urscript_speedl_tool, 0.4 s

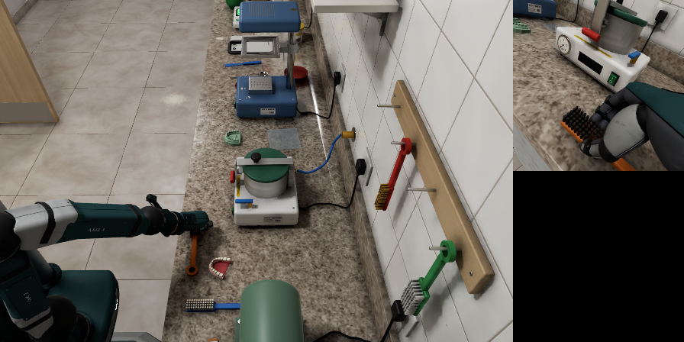R -197 1008 723, -10 94 34, 96 0 28, 27, tips 15 24 124, 21 67 125, 4 64 125. Camera 1032, 0 72 69, 100 1 0

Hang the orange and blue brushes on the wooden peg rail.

speedl(in_tool([0.006, 0.001, -0.017, 0.00, 0.00, 0.00]), a=5)
rq_move(225)
set_thumb([0.000, 0.011, -0.003])
set_index([0.001, -0.006, 0.000])
set_middle([0.000, -0.004, 0.000])
